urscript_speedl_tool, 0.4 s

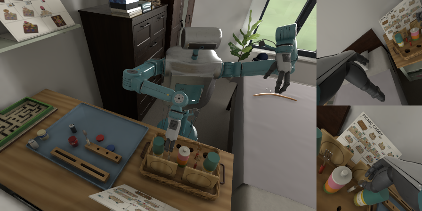R 84 613 414, -4 99 -10, -37 -11 -92, 15, tips 15 32 124, 21 62 125, 4 62 125. L 556 384 623, 0 100 0, 3 0 100, 96, tips 15 12 123, 21 -106 124, 4 -106 125. Base. Camera 778, 3 66 75, 100 -4 0

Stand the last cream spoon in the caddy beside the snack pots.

speedl(in_tool([-0.138, 0.036, -0.110, 0.00, 0.00, 0.00]), a=5) # right
rq_move(198) # right
set_thumb([0.000, -0.007, 0.000]) # right
set_index([0.000, 0.009, 0.000]) # right
set_middle([0.000, 0.009, 0.000]) # right
speedl(in_tool([0.000, 0.000, 0.000, 0.00, 0.00, 0.00]), a=5) # left
rq_move(0) # left
set_thumb([0.000, 0.000, 0.000]) # left
set_index([0.000, 0.000, 0.000]) # left
set_middle([0.000, 0.000, 0.000]) # left
set_base([0.000, 0.000, 0.000])
